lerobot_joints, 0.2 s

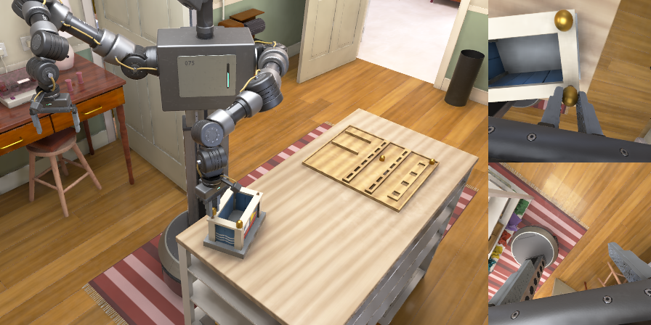R joints -2 128 2 123 -67 31 130, 344 -506 338, 0 0 -100, 0 -100 0, 110. L joints 100 -12 -117 56 -71 24 21, 592 -18 158, -1 0 -100, 67 -75 0, 21. Torso joints 804. Base. Camera 1622 -84 1141, -79 12 -61, 13 99 3
{"right_j1.pos": -1.6, "right_j2.pos": 127.7, "right_j3.pos": 2.1, "right_j4.pos": 122.8, "right_j5.pos": -67.3, "right_j6.pos": 31.0, "right_j7.pos": 130.4, "right_grip.pos": 100, "left_j1.pos": 100.3, "left_j2.pos": -11.6, "left_j3.pos": -116.5, "left_j4.pos": 56.4, "left_j5.pos": -71.1, "left_j6.pos": 24.3, "left_j7.pos": 21.4, "left_grip.pos": 19, "t1.pos": 804.3, "forward.pos": 0.0, "left.pos": 0.0, "turn_left.pos": 0.0}

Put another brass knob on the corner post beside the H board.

{"right_j1.pos": -1.5, "right_j2.pos": 127.6, "right_j3.pos": 2.0, "right_j4.pos": 122.8, "right_j5.pos": -67.4, "right_j6.pos": 30.9, "right_j7.pos": 130.3, "right_grip.pos": 100, "left_j1.pos": 98.9, "left_j2.pos": -11.8, "left_j3.pos": -117.0, "left_j4.pos": 55.9, "left_j5.pos": -70.3, "left_j6.pos": 23.3, "left_j7.pos": 21.4, "left_grip.pos": 0, "t1.pos": 804.3, "forward.pos": 0.0, "left.pos": 0.0, "turn_left.pos": 0.0}
